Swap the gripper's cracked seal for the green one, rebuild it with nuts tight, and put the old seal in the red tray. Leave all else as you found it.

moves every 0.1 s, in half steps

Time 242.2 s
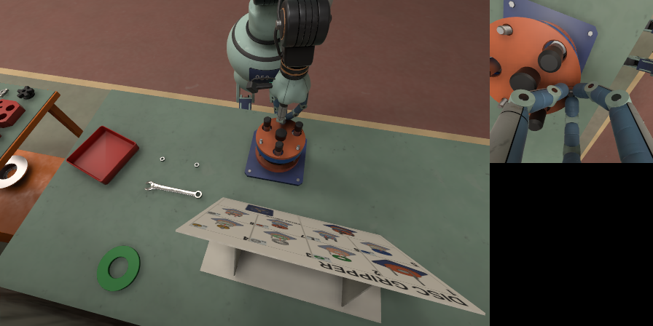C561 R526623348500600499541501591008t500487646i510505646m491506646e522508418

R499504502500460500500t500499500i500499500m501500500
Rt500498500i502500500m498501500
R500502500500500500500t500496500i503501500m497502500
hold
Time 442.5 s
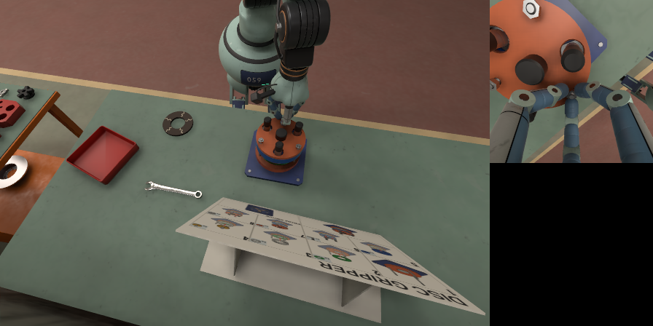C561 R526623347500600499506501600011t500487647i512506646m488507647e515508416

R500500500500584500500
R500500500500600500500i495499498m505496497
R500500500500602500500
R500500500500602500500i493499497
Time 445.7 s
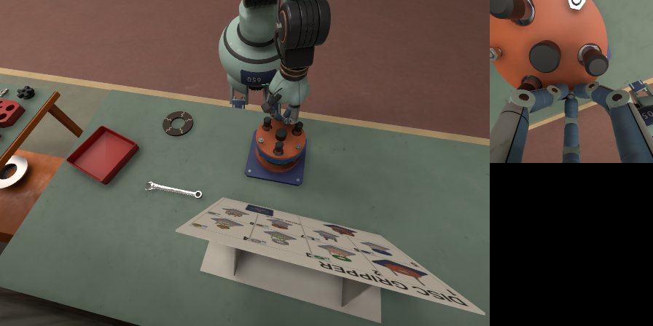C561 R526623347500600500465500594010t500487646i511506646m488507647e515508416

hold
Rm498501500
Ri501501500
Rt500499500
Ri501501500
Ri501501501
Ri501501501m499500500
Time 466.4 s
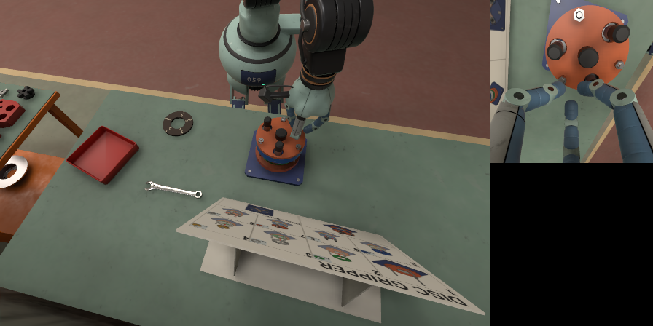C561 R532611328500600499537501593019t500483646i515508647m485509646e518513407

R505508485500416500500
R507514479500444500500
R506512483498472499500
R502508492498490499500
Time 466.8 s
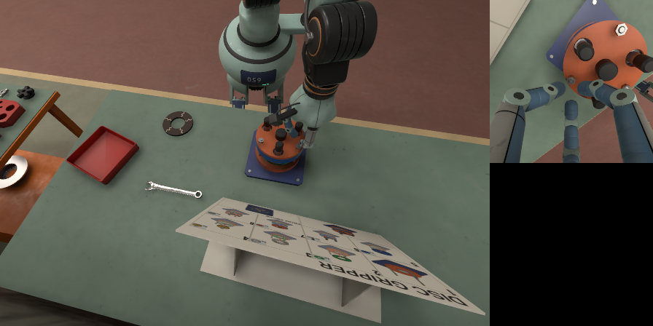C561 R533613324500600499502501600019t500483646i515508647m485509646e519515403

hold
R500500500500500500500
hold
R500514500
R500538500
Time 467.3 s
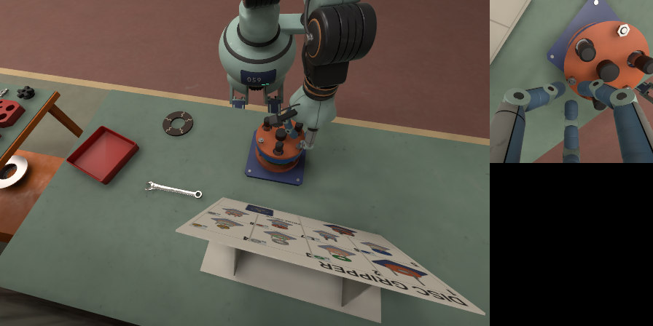C561 R533614324500600499501501600019t500483646i515508647m485509646e519516403

R499550502
R499544502
R500526500
hold
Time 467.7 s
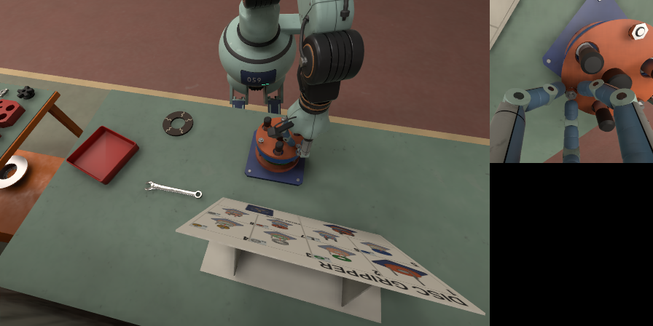C561 R533623324500600499501501600019t500483646i515508647m485509646e519518400

R500502500
Rt500505500i496498500m504498500
hold
Rt500505500i496498500m504498500
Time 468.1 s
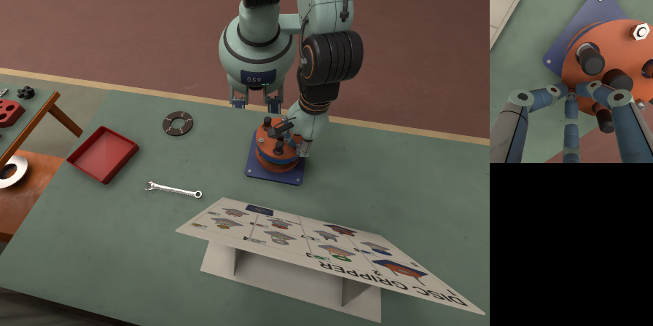C561 R533623324500600499501501600012t500487647i512507647m487507647e519518400

Rt500501500i495498500m504498500
Rt500499500i497499500m499500500
Rt500504498i496498497m504497497
R500502500500510500500t500507497i494497496m507496496
R500502500500548500500t500506498i496498497m506497497
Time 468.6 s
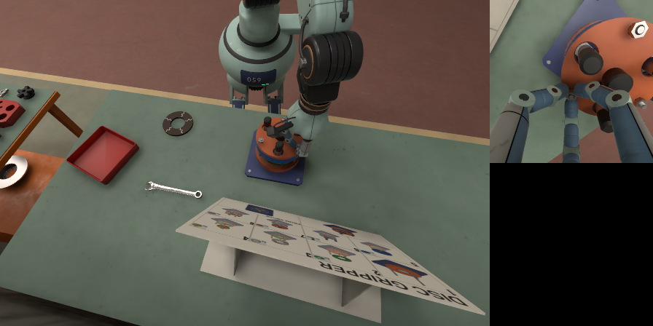C561 R533623324500600499509501600010t500488646i511506646m489507646e519518400

R500500500500584500500t500503498m504498498
R500500500500600500500m504497498
R500500500500604500500t500504499i495497498
R500500500500604500500t500505498i494497497m505496497
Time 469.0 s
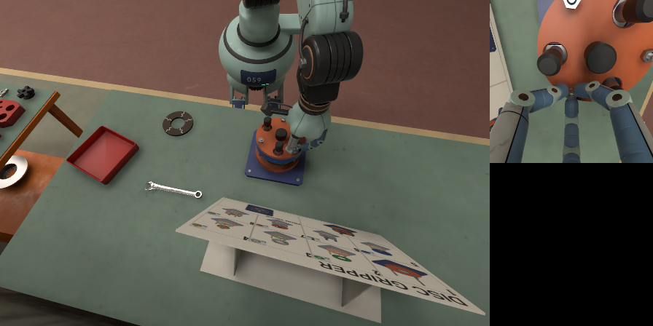C561 R533623324500600499574501567010t500488646i511506646m489507646e519518400

R500500500500604500500
R500500500500606500500
R500500500500604500500
R500500500500604500500
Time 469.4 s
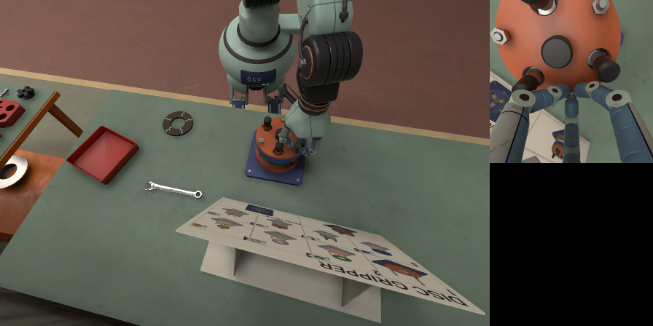C561 R533623324500600499600500495010t500488646i511506646m489507646e519518399

R500500500500604500500
R500500500500604500500
R500500500500604500500
R500500500500604500500
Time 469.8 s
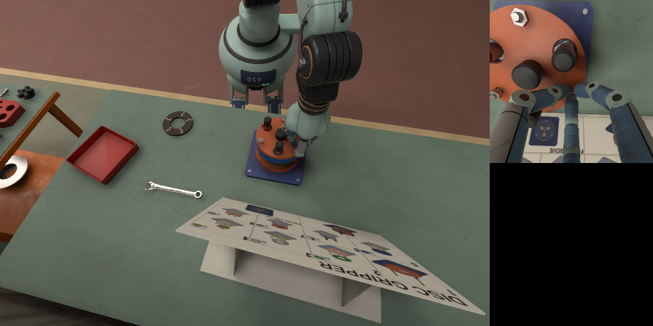C561 R533623325500600500567500426010t500488646i511506646m489507646e519518400

R501500498499606502500
R501500498499606502500
R500500500498604499500
R498500499498604499500
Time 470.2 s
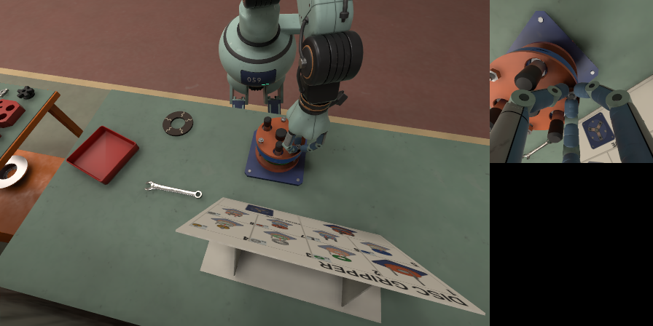C561 R533623325500600499495499400010t500488646i511506646m489507646e519518400

R498500499500604500500
R500500500500606500500
R498500499500604500500
R498500499500604500500
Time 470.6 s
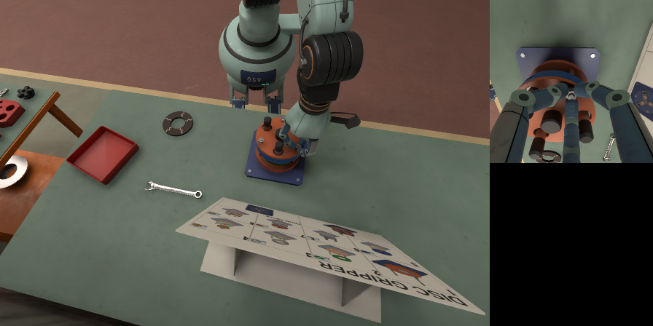C561 R533623324500600499426500433010t500487646i512506646m489507646e519518400

R500500500500606500500
R500500500498604499500
R498500499498604499500
R498500499500604500500
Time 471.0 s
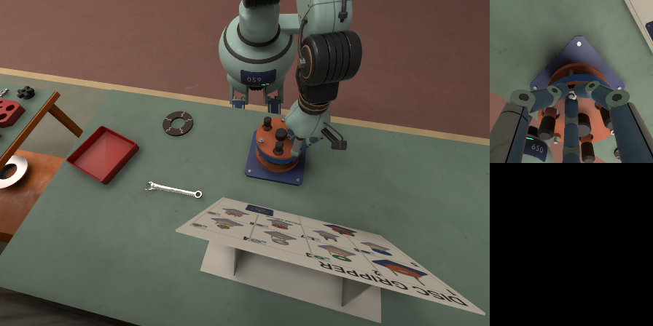C561 R533623324500600499400500504010t500487646i511506646m489506646e519518400

R500500500500604500500
R500500500499604502500
R500498500500604500500
R500500500500604500500
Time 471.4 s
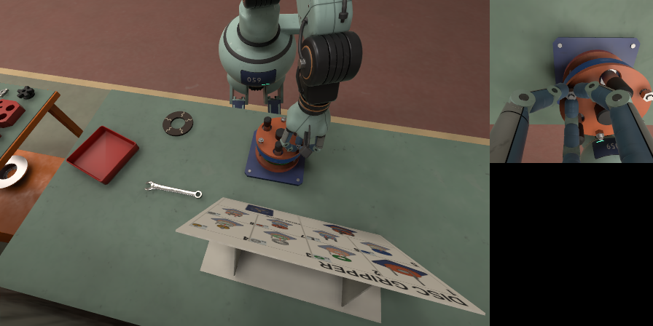C561 R533623324500600499433501574009t500487646i511505646m489507646e519518400

R500500500500594500500t500503499i497499499m502497499
R499500502500556500500t500501500i499501500m501499500
R500500500500520500500t500498500i501501500m499501500
R500500500t500497500i503502500m498502500
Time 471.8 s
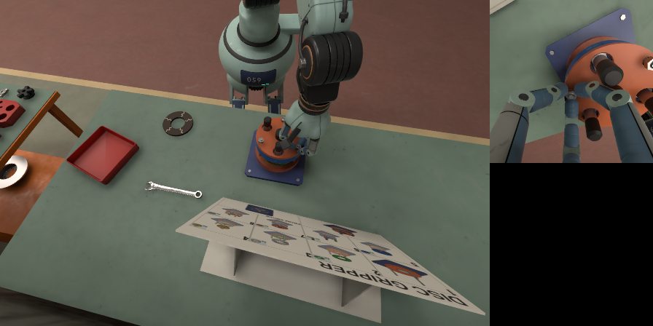C561 R533623324500600499462501593012t500486647i512506646m488508646e519518400

hold
Rt500498500m498501500
hold
hold
Rt500499500
Ri501501500
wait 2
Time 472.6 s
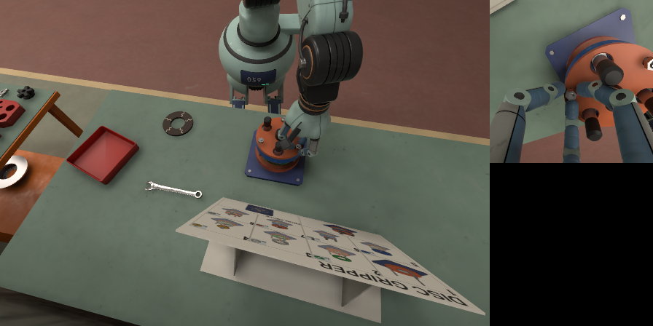C561 R533623324500600499462501592018t500483647i514508646m486509646e519518400

R500498500500456500500i501500500
R500496500500414500500
R499498497500396500500i503498500
R497500497500394500500i505498501
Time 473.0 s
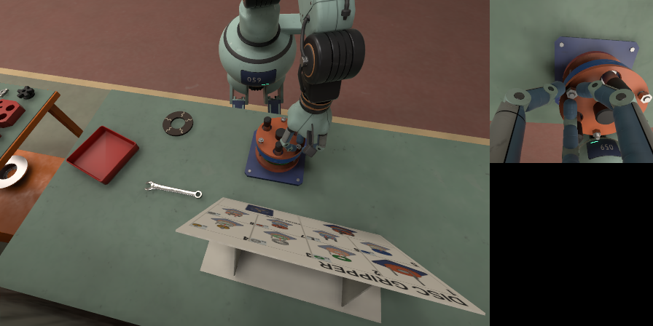C561 R533623324500600499416500554016t500483647i514508646m486506646e519518400

R497502501501396498500m500502500
R499500502501396498500i500500501m500503500
R500500500500396500500i499501500m500501500
R500500500500396500500i499501500
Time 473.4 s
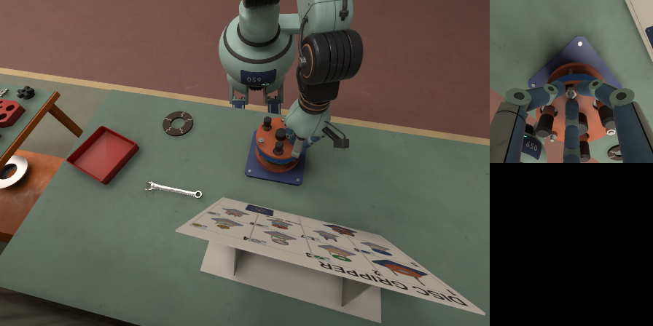C561 R533623324500600499402500479018t500483647i515508646m486509646e519518400

R500500500500396500500m499500501
R500500500500396500500
R500500500500394500500
R500500500500396500500
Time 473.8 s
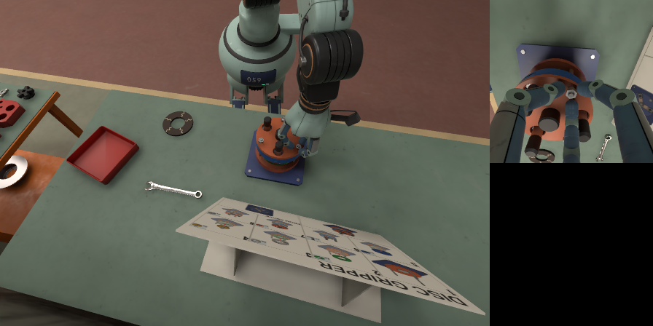C561 R533623325500600499446499416018t500483647i515508646m485508647e519518400

R500500500500396500500
R499500497500396500500
R499502497502396501500m498504501
R498500499502396501500
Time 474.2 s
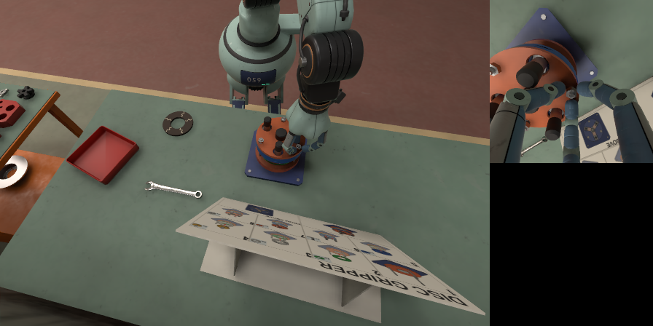C561 R533623324500600499521499402018t500483647i515508646m485509647e519518400

R500500500500396500500m499500500
R500500500501396498500
R500500500500394500500
R500500500500396500500
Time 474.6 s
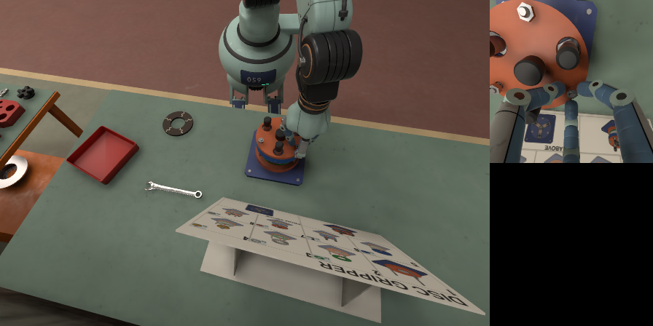C561 R533623324500600499584499446019t500483647i515508646m485509647e519518400

R502500501500396500500
R500500500500396500500
R500500500500398500500
R500500500500396500500
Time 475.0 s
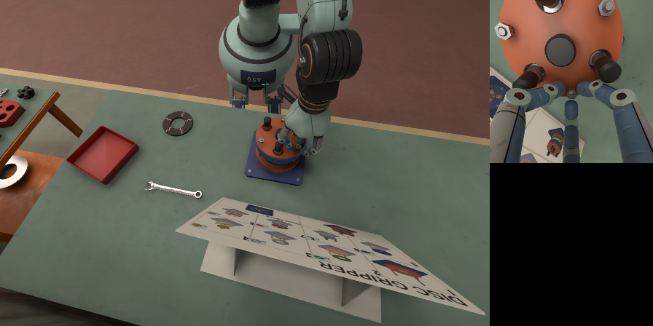C561 R533623324500600499598500520018t500483647i515508646m485509647e519518400

R500500500500396500500
R500500500500394500500
R499502502500396500500i503500501
R499500502500394500500
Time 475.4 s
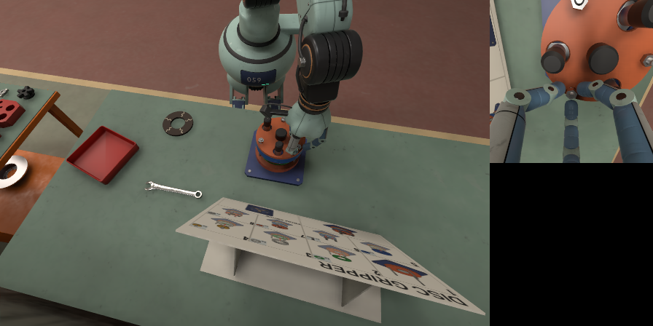C561 R533623324500600499555500584019t500483647i515508646m485509647e519518400

R500500500500396500500
R500500500500404500500
R500502500500440500500
R500504500500478500500t500505500i496498500m505497500
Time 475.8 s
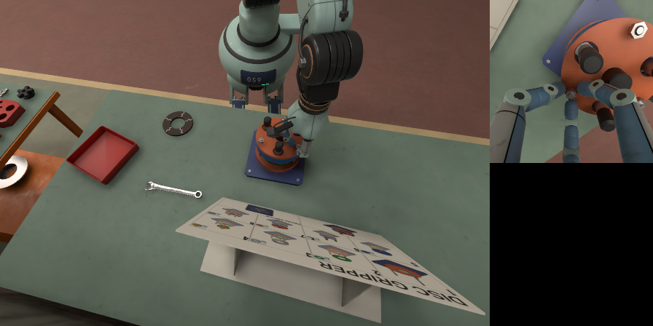C561 R533623324500600499502501600019t500483647i515509647m485509647e519518400

hold
Rt500505500i495497500m505497500
Rt500500499i495497500m501500500
Rt500504498i496497497m505497497
Rt500506497i493496496m508496496
